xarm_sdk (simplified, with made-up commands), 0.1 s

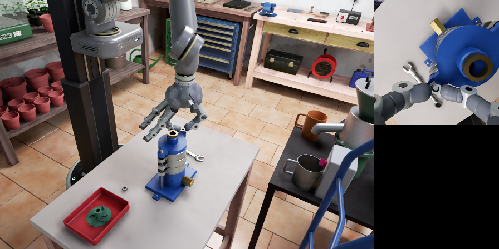R 594 -298 186, 0 0 -100, -76 -65 0, 11, tips 0 -19 158, 30 120 161, 0 15 160, -30 125 157. Camera 889 -949 713, -32 75 -58, 90 42 5
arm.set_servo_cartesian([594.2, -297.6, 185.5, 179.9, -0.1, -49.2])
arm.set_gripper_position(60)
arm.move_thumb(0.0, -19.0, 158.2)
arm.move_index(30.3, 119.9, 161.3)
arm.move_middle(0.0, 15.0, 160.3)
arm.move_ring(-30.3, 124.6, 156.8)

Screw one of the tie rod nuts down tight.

arm.set_servo_cartesian([593.9, -296.9, 184.5, 180.0, -0.1, -76.2])
arm.set_gripper_position(0)
arm.move_thumb(0.0, -16.4, 156.2)
arm.move_index(30.3, 121.3, 159.8)
arm.move_middle(0.0, 10.8, 157.5)
arm.move_ring(-30.3, 119.0, 161.4)
